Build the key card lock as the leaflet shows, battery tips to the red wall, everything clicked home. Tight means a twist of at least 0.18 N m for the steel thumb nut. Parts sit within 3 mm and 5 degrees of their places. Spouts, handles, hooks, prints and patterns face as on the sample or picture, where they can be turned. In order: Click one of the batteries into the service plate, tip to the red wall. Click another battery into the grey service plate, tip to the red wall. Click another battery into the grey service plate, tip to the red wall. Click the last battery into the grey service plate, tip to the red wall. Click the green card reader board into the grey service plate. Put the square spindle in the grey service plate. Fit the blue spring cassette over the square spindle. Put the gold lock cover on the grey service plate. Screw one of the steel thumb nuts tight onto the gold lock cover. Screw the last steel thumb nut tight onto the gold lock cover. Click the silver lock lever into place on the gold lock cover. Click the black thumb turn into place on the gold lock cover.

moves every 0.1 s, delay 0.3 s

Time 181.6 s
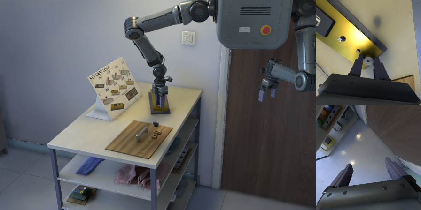C526 R656737760494599510582499557094e673673669 L500750768500600500557500418033e466623730

L500500500500450500500
L500500500500447500500
L500500500500446501500
L500500500500446501500
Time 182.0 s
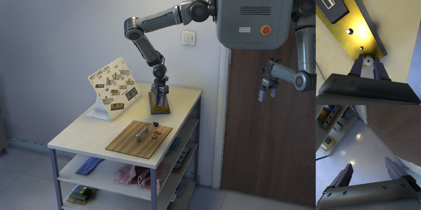C526 R656737760494599510582499557094e673673669 L500750768500600500585500447033e467624730

L500500500500446500500
L500500500500446500500
L500501500500446500500
L500501500500446500500
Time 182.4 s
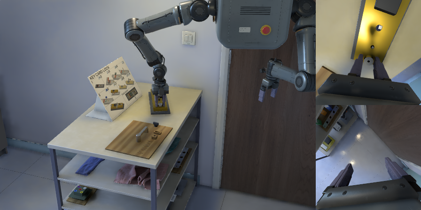C526 R656737760494599510582499557094e673673669 L500750767500600500596500526033e467625728

L500500500500446500500
L500499500500446500500
L500500500500446500500
L500500500500446500500
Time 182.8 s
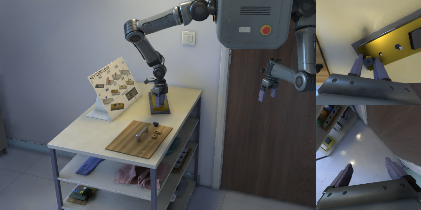C526 R656737760494599510582499557094e673673669 L500750767500600500546500589033e467626727

L500500500500446500500e502507491
L500500500500446500500
L500500500500446500500
L500500500500447500500
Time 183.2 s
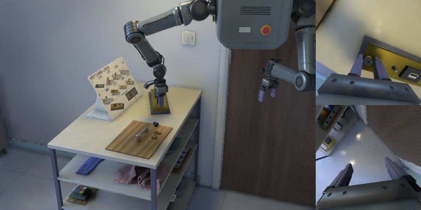C526 R656737760494599510582499557094e673673669 L500750768500600500465500594033e467627725

L500500500499446500500
L500500500499446500500
L500500500500446500500
L500500500500446500500
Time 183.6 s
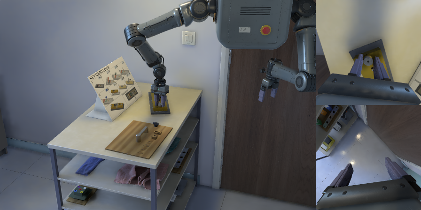C526 R656737760494599510582499557094e673673669 L500750768500600500408500538033e468630721

L500500500500447500500
L501500500500447500500
L500501500500447500500
L500501500500454500500
